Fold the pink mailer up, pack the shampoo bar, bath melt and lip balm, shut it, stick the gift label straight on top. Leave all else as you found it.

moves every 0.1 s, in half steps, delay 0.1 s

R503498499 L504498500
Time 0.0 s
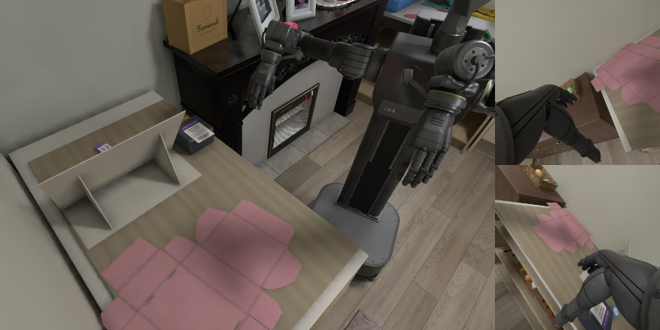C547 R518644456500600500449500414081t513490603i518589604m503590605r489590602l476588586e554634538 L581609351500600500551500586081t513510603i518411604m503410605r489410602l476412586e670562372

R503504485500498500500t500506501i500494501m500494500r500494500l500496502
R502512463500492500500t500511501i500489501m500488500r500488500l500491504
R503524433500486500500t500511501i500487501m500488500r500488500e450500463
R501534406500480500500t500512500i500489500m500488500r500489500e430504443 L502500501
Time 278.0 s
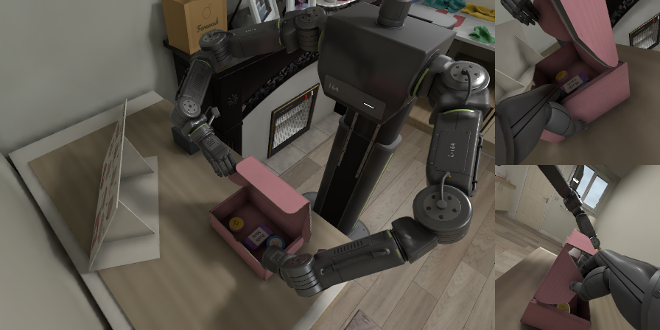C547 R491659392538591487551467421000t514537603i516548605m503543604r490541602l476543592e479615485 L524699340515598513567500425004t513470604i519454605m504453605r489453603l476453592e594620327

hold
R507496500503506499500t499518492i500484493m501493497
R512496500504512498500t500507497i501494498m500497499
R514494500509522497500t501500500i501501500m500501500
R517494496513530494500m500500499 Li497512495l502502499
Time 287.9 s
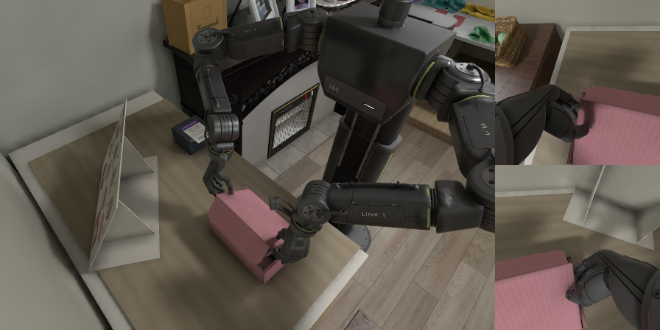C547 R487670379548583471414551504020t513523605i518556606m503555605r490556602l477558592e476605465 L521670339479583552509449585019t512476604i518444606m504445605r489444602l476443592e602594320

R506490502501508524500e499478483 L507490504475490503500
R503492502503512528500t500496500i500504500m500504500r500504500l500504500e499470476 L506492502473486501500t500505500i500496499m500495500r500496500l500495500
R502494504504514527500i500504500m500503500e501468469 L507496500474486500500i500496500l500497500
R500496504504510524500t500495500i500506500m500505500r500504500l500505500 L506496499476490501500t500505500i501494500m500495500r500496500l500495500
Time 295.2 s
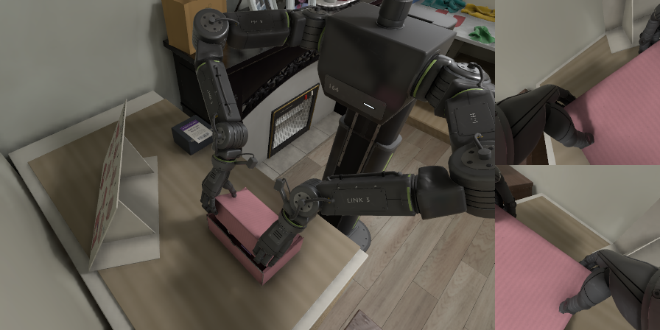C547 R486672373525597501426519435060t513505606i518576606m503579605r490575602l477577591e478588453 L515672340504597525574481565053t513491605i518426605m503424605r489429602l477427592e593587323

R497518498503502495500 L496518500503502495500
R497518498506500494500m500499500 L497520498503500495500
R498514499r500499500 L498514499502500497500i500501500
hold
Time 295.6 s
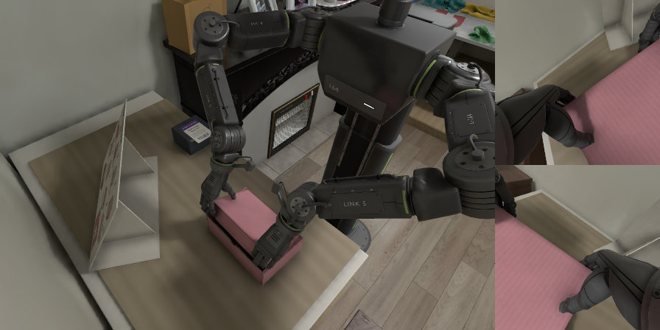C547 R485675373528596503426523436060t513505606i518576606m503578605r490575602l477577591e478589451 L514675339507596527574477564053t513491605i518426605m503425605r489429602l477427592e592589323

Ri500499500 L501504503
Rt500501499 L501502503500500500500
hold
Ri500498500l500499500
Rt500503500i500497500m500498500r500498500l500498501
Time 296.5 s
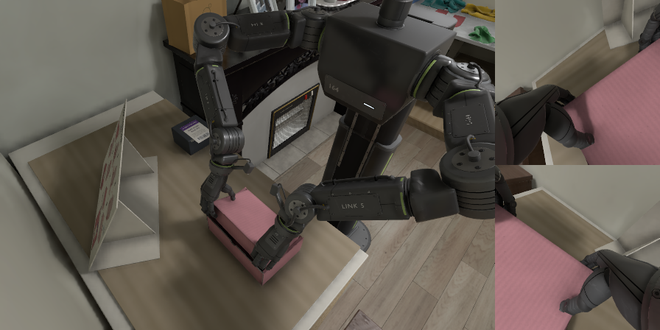C547 R485676372528596504427524436057t513506605i518575606m503576605r490572602l477573591e478590451 L514676339508596528573476563054t513492605i518426605m503424605r489428602l477427592e591589324

R493510496484498518500r500499500e496528514 L495512497485502519500i500499500m500501500l500499500e515532491
R493508496473498528500t500502500i500499500m501500500e493538526 L493510496476502530500t500504501i500498500m500499500r500497500l500498500e518528490
R493508493467498533500t500501500i500501500m500501500r500501500 L494510494471502538500t500502501i500499500m500499500r500499500l500499500
R491512492468500532500t499500500i500502500m500502500l500502500 L490512493472502539500t500508500i500496500m500496500r500493500l500494498e530556491
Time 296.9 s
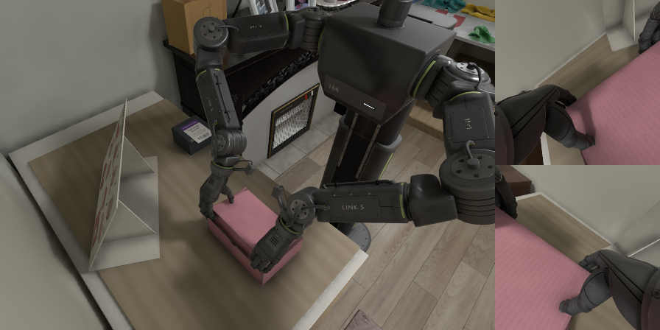C547 R483678371518598495426510434058t514504605i518574606m504575605r490571602l477572592e477594453 L513678338497598519576490564060t513495605i518423606m503423605r489426602l476424591e593593323

R490518489470500528500t499502500i500501500m499501500l500501500 L490516493477500535500t500508499m500497500
R490522489477500521500t500501500i500501500m500501500r500501500l500501500 L488522492483500527500t499509499i500496500m500496500r500493500l500494498
R491526492484500514500t500500501i500503500m500503500r500503500l500503500 L491524492t499505499m500498500
R493522496t500498501i500504500m500504500r500504500l500502500 L494520494t499500500
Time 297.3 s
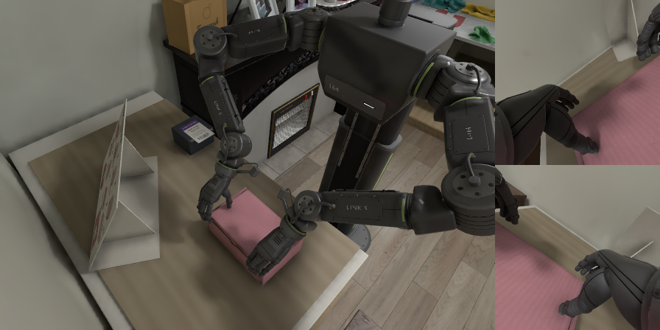C547 R482680369506598482426492434062t513502605i518576606m503577605r490573602l477574592e477601456 L510681336482598508576508564073t513505605i518419606m503419605r489419602l476419589e597601322

L497512498497500505500t500498500
Rm500502500l500501500
Rt500502500 Lt500497500
hold
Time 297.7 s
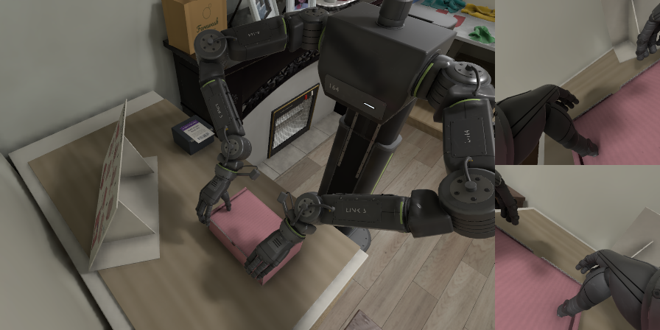C547 R481681369505598480426490434067t514500606i518579606m503580605r490576602l477576591e477603456 L510682336481598507576510564073t512505604i518419606m503419605r489418602l477419589e597603322

hold
Rt499502500 Lt501496501
hold
R500504500t499499499m500498500r500498500l500498500 L502502501t501494501m500502500r500501500l500502501
R501486503499498502500t499504499i500494500m500493500r500492500l500493501 L503486499t500493501i500506500m500505500r500506500l500505502
R499464509501496503500t499509500i500490500m500488500r500488500l500488500 L506464499i500509500r500509500
R496450528505484503500t499512500i500490500m500488500r500488500l500493500e490454530 L525438487498504496500t500494500i500503500m500505500r500504500l500504501e525450487
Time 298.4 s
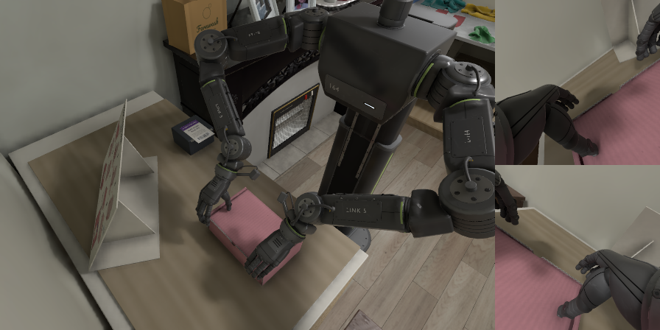C547 R481681369505598481426491433059t513503605i518574606m503574605r490569602l477569592e477602456 L510681335481598507576510564063t513499605i518424606m503423605r489424602l477423591e597602322

R493450555511472505500t500512500i500490500m500488500r500495500l500496500e487440546 L555420478495508490500i500503500m500505500r500504500l500503501e549428479
R492462576516460505500t500510500i500494500m500495500r500497500l500498500e489454538 L581412467493512486500t500497500i500502500e571414482
R488474588518454505500t500503500i500495500m500495500e489450576 L597412460491514480500t500499500i500499500m500501500e589420484
R486480591519452503500t500503500i500496500e493464584 L602414456492516478500t500489500i500504500m500503500e606434487
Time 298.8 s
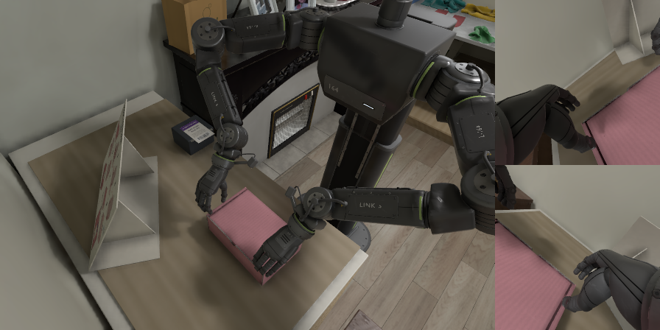C547 R480675377504599487436493423037t513515605i518565606m503564605r490563602l477565592e475594465 L518670332485599505579509561056t513496605i518427606m503428605r489427602l476426592e607591319

R485484593521452504500t500505499i500495499e497472586 L602416456492516478500t500498500i500501500m500501500e611450493
R486484591521452504500t500501500i500498500e502476582 L592426462493514481500t500490500i500505500m500504500e604468498
R488484592521450504500t500501500e506480580 L577438469494512484500t500503500i500500499m500499500e587478502
R488486592521450504500i500501500e508482576 L555458481496510488500
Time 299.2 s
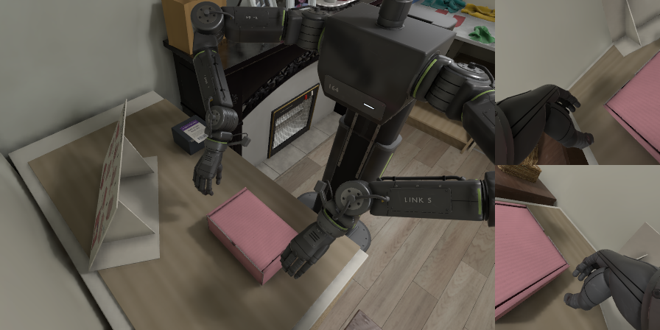C547 R477672391504600499457501409032t513517604i518561605m503562605r490562602l477564592e475590479 L533658325496600501584503554047t513489605i518429606m503430605r489427602l477426592e623585318

R486486591521450504500e510488576 Li500498500
R485486593521450504500e513496575 L514488497
R486486591521450504500e516508575 L506496499
R488484592521450504500e519516574
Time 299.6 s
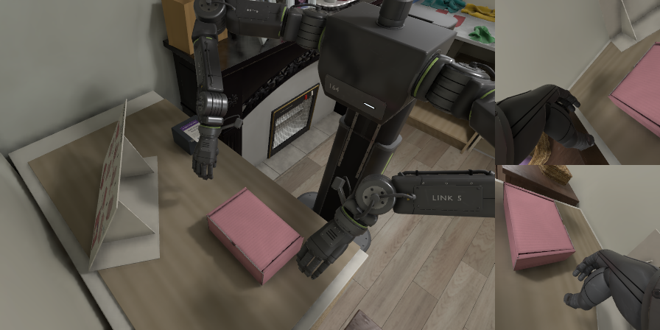C547 R475670407499599512485511402032t513517605i518561605m503562605r490562602l477564592e477589491 L538654323500600500586500551053t513493605i518428606m503428605r489427602l477426592e628584318

R490486593521450504500e520518575
R490484593521450504500
R490486593521450504500
R489486595521450504500
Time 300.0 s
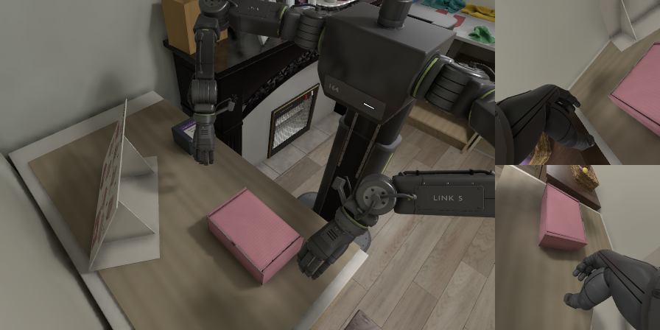C547 R473668419493598520507521402032t513517605i518561605m503562605r490562602l477564592e480591502 L538654323500600500586500551053t513493605i518428606m503428605r489427602l477426592e628583318

R489486595523450505500
R490486593523450505500
R490486593523450505500
R490486593524450504500
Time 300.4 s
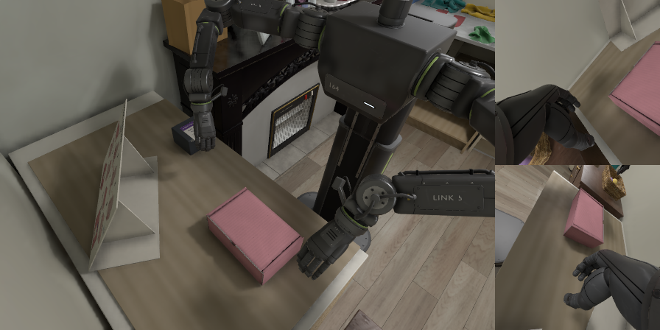C547 R470666435482594528534533412032t513517605i518562605m503562605r490562602l477564592e484591510 L538654323500600500586500551053t513493605i518428606m503428605r489427602l477426592e627583318

R489486595524450504500
R490492593523450505500
R491504592521452504500
R494526572517462504500
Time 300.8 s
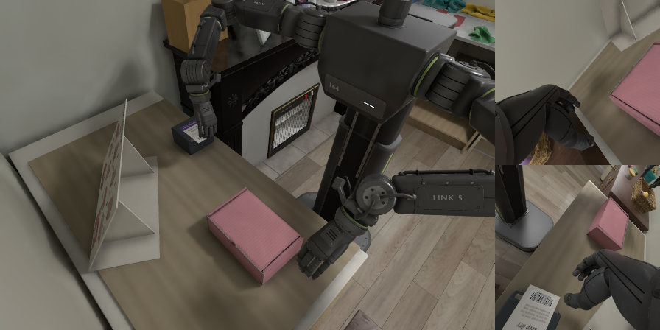C547 R468664448473591532552542425032t513517605i518562605m503562605r490562602l477564592e489592517 L538654323500600500586500551053t513493605i518428606m503428605r489427602l477426592e627583318

R496548547513476501500
R498548525
hold
hold
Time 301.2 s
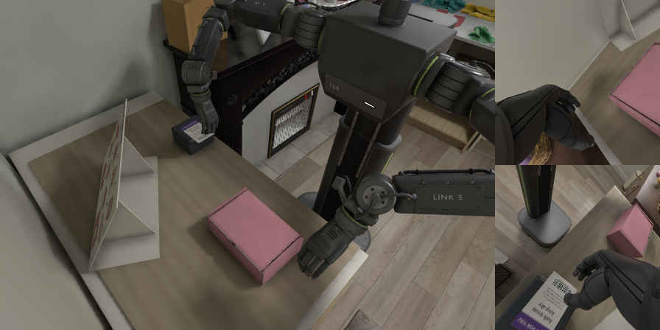C547 R467670456468588534561547436032t513517605i518562605m503562605r490562602l477564592e489593518 L538654323500600500586500551053t513493605i518428606m503428605r489427602l477426592e627583318

hold
hold
hold
R500522500499500502500
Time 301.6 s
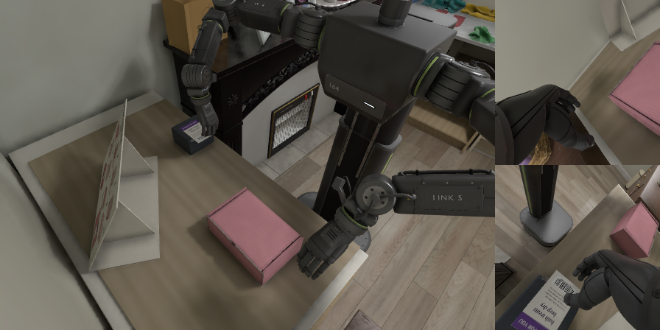C547 R467671456468588535561547436032t513517605i518562605m503562605r490562602l477564592e489594517 L538654323500600500586500551053t513493605i518428606m503428605r489427602l477426592e627583318

R498546499
R498566499
R496570502
R488552511497498501500
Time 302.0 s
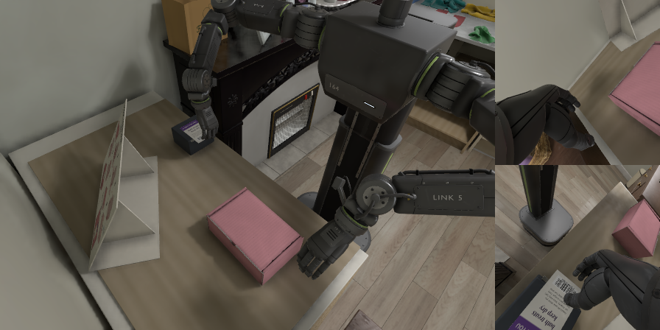C547 R467678456468588535561547436032t513517605i518562605m503562605r490562602l477564592e487595515 L538654323500600500586500551053t513493605i518428606m503428605r489427602l477426592e627583318

R483530520t500503500i500497500m500497500r500497500l500497500
Rt501508499
R492500512t500502500i500498500r500498500l500498500
Rt500502500i500499500r500497500l500497500
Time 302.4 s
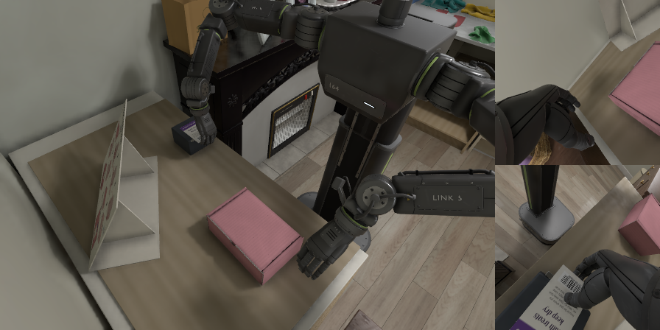C547 R464684458467588533561547436025t513521604i518559605m503559605r490560602l477561592e487596515 L538654323500600500586500551053t513493605i518428606m503428605r489427602l477426592e627583318

R500494500t500508498i500495499m500497499r500494500l500494500
R501494498t500501500i500498500m500498500r500498500l500498500
R503494499t500503500i500496500m500495500r500495500l501500500
R503494499t500501501i500497500m500496500r500495500l500502500
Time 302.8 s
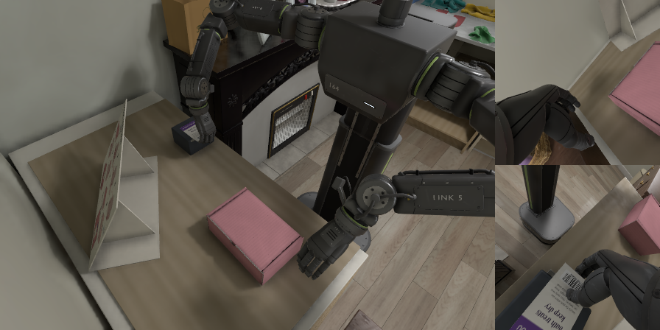C547 R464683458467588533561547436019t513525604i518556605m503557605r490556602l477559592e487596515 L538654323500600500586500551053t513493605i518428606m503428605r489427602l477426592e627583318

R503494499i500496500m500495500l500501500
R503494499t500503500i500496500m500495500r500495500
R504492498t500504500i500496500m500495500r500495500
Rt499504500i500496500m500495500r500495500
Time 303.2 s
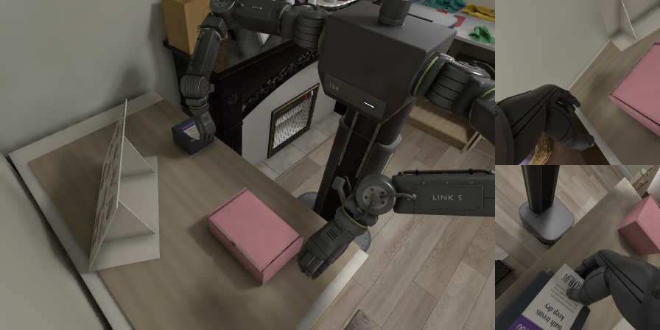C547 R464682458467588533561547436012t513527604i518552605m503551605r490550602l477560592e487596515 L538654323500600500586500551053t513493605i518428606m503428605r489427602l477426592e627583318

R506494499t499504500i500496500m500495500r500495500
R504496500t500504500i500496500m500495500r500495500
Rt500504500i500496500m500495500r500496500
Rt500504500i500495500m500496500
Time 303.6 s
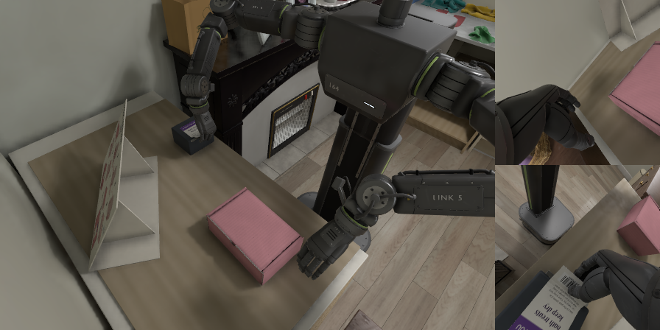C547 R465682457467588533561547436002t512531605i518547605m503545605r490544602l477560592e487595515 L538654323500600500586500551053t513493605i518428606m503428605r489427602l477426592e627583318

R502498501t500499500i500495500m500499500
Rt501511496i500496498m500497498r500497500
Rt503523490i499491495m501495497l500499500
Rt505531483i499488493m501492496l500498500
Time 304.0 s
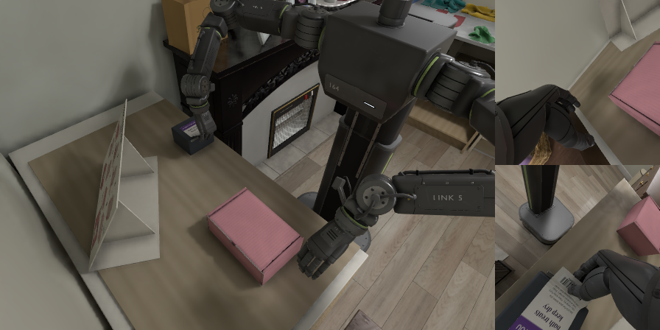C547 R465681457467588533561547436000t512532605i518543605m503543605r490541603l477560592e487595515 L538654323500600500586500551053t513493605i518428606m503428605r489427602l477426592e627583318

Rt504529484m501492495
Rt504527485i498487494m500491495r500499500l500498500
Rl500498500
hold
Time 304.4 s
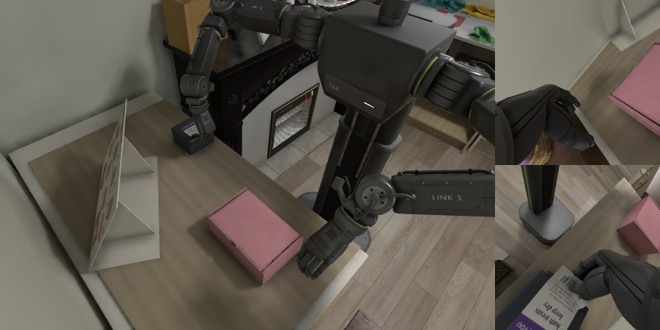C547 R464681457467588533561547436000t514535604i522543604m504543605r490540603l477558592e487595515 L538654323500600500586500551053t513493605i518428606m503428605r489427602l477426592e627583318

Rl500498500
R507500500
R514498493
R523496484i494487493m501491495l500498500
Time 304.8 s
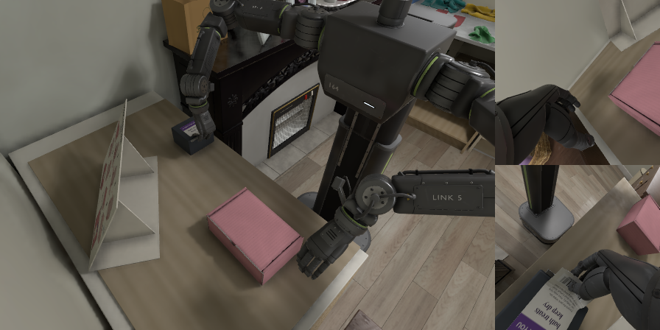C547 R464681457467588533561547436000t514535604i523542604m503543605r490539603l477556592e487595515 L538654323500600500586500551053t513493605i518428606m503428605r489427602l477426592e627583318

R532490473
R540478464
R537456465t505526486l500498500
R531434470
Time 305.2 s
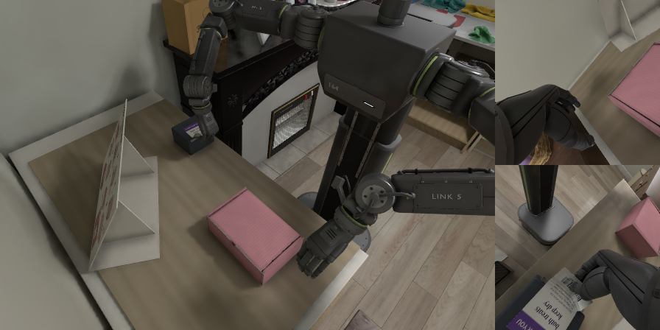C547 R468680454467588533561547436000t512536603i515544604m502543605r490539602l477554592e486595514 L538654323500600500586500551053t513493605i518428606m503428605r489427602l477426592e627583318

R520410480
R513394492l501498500
R504396500
R501410506
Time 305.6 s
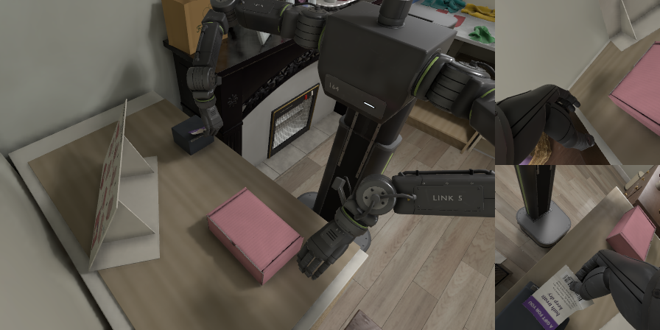C547 R471667450467588533561547436000t513537603i514545605m502542605r490539602l477552592e488593517 L538654323500600500586500551053t513493605i518428606m503428605r489427602l477426592e627583318

R500440504t503524487m502491495l500498499
hold
hold
hold
